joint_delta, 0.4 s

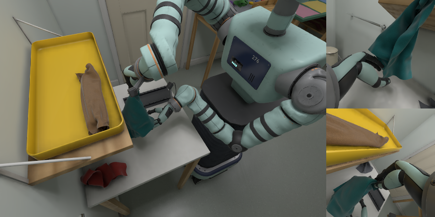R joints 134 20 -112 66 152 -125 174, 542 -32 317, 2 -5 -100, 32 -95 5, 0, tips 10 31 106, 18 42 105, 3 45 106. L joints 31 -1 -47 104 -16 -102 165, 512 -27 134, 80 -44 -41, -48 -88 0, 32, tips 13 -17 104, 18 -61 105, 4 -62 105. Torso joints 227. Base. Camera 614 335 709, -26 -53 -80, -91 41 3

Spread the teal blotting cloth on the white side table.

Rt505525490i498485493m500492496 L518496510464500522504499t500499500i500500500m500500500
